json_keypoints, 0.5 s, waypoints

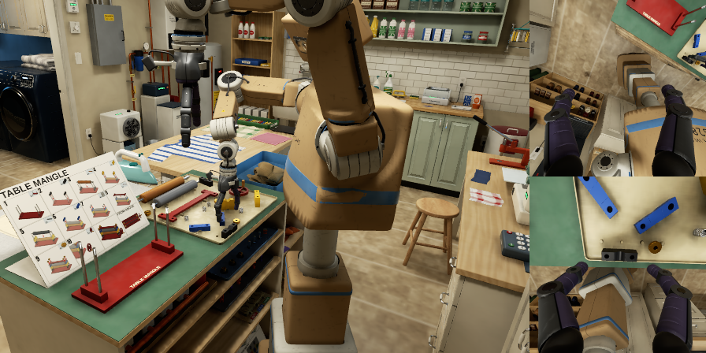R 292 -237 94, 0 0 -100, -51 -86 0, 89, tips 0 -53 146, 0 53 147. L 339 230 522, 0 0 -100, 0 -100 0, 126, tips 0 75 146, 0 -74 147. Base. Camera 226 968 725, -5 -93 -38, -100 3 4
{"right": {"points": [292.1, -236.8, 213.7, 319.6, -189.9, 93.6, 263.6, -284.0, 93.9], "thumb": [0.0, -53.2, 146.1], "index": [0.0, 52.9, 147.1]}, "left": {"points": [338.9, 230.5, 642.0, 338.8, 157.4, 522.0, 338.7, 303.5, 522.0], "thumb": [0.0, 74.6, 146.0], "index": [0.0, -74.0, 146.6]}, "base": [0.0, 0.0, 0.000]}

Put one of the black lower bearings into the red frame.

{"right": {"points": [284.6, -237.1, 146.8, 313.3, -190.6, 26.8, 257.3, -284.7, 26.9], "index": [0.0, 53.2, 147.1]}, "left": {"points": [339.1, 230.6, 641.5, 339.0, 157.4, 521.6, 338.9, 303.5, 521.4]}, "base": [0.2, -0.2, 0.000]}
